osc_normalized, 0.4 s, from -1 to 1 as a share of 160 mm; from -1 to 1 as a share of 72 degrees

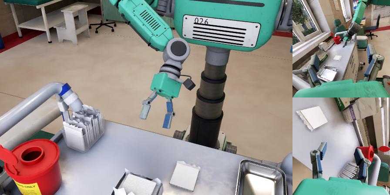R 601 -74 986, 75 0 -66, 52 -61 60, 76. L 392 270 1157, 45 -89 -7, -89 -44 -7, 116. Base. Camera 1132 122 1443, -77 -32 -55, -39 92 0

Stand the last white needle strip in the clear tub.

[-0.036, 0.409, -0.245, 0.366, -0.030, -0.295, -0.31, 0.000, 0.000, 0.000, 0.000, 0.000, 0.000, -1.00, 0.000, 0.000, 0.000]
